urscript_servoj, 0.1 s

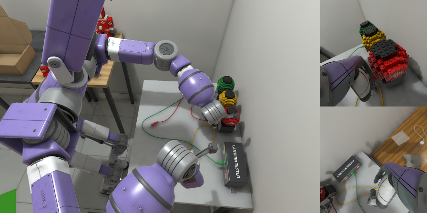R joints 125 64 -78 113 -88 85 -50, 508 -192 202, 9 73 -68, 30 -67 -68, 9, tips 18 29 106, 18 64 107, 7 43 74, -10 40 66. L joints 118 6 -102 61 -110 96 -27, 624 54 30, 19 -16 -97, 3 -98 17, 0, tips 17 -39 105, 18 -59 107, 7 -44 64, -10 -43 57. Torso joints 342. Base. Camera 430 -422 823, -6 58 -81, 100 8 -2
servoj([2.1763, 1.1215, -1.3700, 1.9723, -1.5322, 1.4797, -0.8790]) # right
rq_move(230) # right
set_thumb([0.018, 0.029, 0.106]) # right
set_index([0.018, 0.064, 0.107]) # right
set_middle([0.007, 0.043, 0.074]) # right
set_ring([-0.010, 0.040, 0.066]) # right
servoj([2.0640, 0.1049, -1.7829, 1.0723, -1.9118, 1.6723, -0.4677]) # left
rq_move(255) # left
set_thumb([0.017, -0.039, 0.105]) # left
set_index([0.018, -0.059, 0.107]) # left
set_middle([0.007, -0.044, 0.064]) # left
set_ring([-0.010, -0.043, 0.057]) # left
set_torso([0.342])
set_base([0.000, 0.000, 0.0000])

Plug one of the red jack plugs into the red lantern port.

servoj([2.1749, 1.1184, -1.3711, 1.9661, -1.5326, 1.4788, -0.8823]) # right
rq_move(229) # right
servoj([2.0610, 0.0831, -1.7833, 1.0114, -1.9150, 1.6580, -0.5039]) # left
set_thumb([0.022, -0.064, 0.087]) # left
set_index([0.024, -0.035, 0.089]) # left
set_middle([0.007, -0.045, 0.063]) # left
set_ring([-0.010, -0.043, 0.055]) # left
set_base([0.000, 0.000, 0.0001])
